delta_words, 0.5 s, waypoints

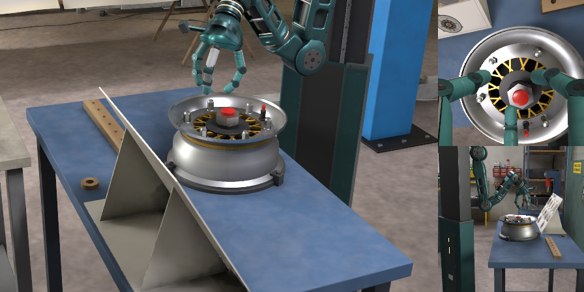R 10 598 1542, -17 98 -12, 26 17 95, 60, tips 0 -38 153, 33 19 152, -33 19 152. Base. Camera 813, 2 44 90, 100 -4 0

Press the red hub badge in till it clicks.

R left 31 up 42 near 27 tipnear 3 ccw 15 tipleft 12 open 1t500500500i501501500m499500500 B500500500
